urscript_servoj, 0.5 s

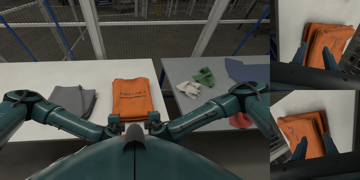R joints 69 28 -121 126 8 -87 25, 372 -81 898, 69 5 -72, -72 -4 -69, 40. L joints 64 29 -116 127 8 -95 26, 358 92 899, 68 4 -73, 73 4 68, 40. Torso joints 492. Base. Head 0 48. Camera 108 0 1418, 67 0 -74, 0 -100 0
servoj([1.2123, 0.4878, -2.1115, 2.1928, 0.1354, -1.5141, 0.4389]) # right
rq_move(162) # right
servoj([1.1090, 0.4975, -2.0271, 2.2149, 0.1314, -1.6552, 0.4488]) # left
rq_move(162) # left
set_torso([0.492])
set_base([0.000, 0.000, 0.0000])
set_head([-0.0016, 0.8388])

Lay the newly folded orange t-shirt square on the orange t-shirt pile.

servoj([1.3987, 0.5624, -1.8843, 2.2434, 0.7317, -1.4208, 0.2039]) # right
rq_move(155) # right
servoj([1.2611, 0.5856, -1.7652, 2.2837, 0.6869, -1.5850, 0.2461]) # left
rq_move(155) # left
set_head([-0.0027, 0.8388])
